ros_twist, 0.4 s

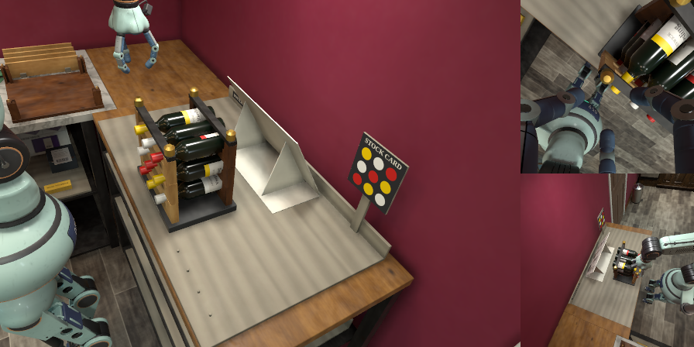R 351 113 407, 1 -1 -100, 20 -98 1, 55, tips 0 -36 147, 31 18 147, -31 18 147. Base. Camera 121 -854 868, 44 62 -65, 86 -50 11

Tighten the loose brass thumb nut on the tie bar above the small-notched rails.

twist: {linear: {x: 0.001, y: 0.001, z: 0.006}, angular: {x: 0.00, y: 0.00, z: 0.00}}
gripper: {position: 0.055}
thumb: {thumb_x: 0.000, thumb_y: 0.000, thumb_z: 0.000}
index: {index_x: 0.000, index_y: 0.000, index_z: 0.000}
middle: {middle_x: 0.000, middle_y: 0.000, middle_z: 0.000}
cmd_vel: {linear: {x: 0.000, y: 0.000}, angular: {z: 0.000}}
